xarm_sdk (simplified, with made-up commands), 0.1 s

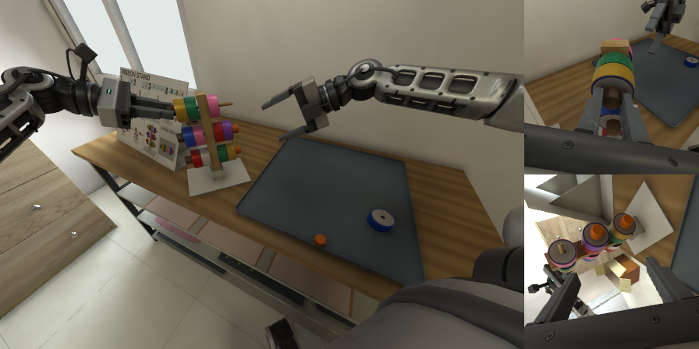R 499 -231 212, 45 74 -50, -30 -40 -87, 84. L 598 16 244, 5 -94 -34, -97 3 -24, 22. Base. Head -23 42. Camera 117 -33 414, 69 -29 -67, -39 -92 0
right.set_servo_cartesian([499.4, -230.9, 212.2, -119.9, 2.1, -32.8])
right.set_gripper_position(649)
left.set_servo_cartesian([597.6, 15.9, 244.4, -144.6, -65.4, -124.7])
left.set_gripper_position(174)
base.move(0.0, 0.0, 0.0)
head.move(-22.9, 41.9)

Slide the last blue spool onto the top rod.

right.set_servo_cartesian([478.3, -255.4, 195.0, -121.7, -5.9, -28.3])
left.set_servo_cartesian([597.5, 15.9, 244.4, -144.6, -65.4, -124.7])
left.set_gripper_position(0)
base.move(-0.1, 0.0, 0.0)
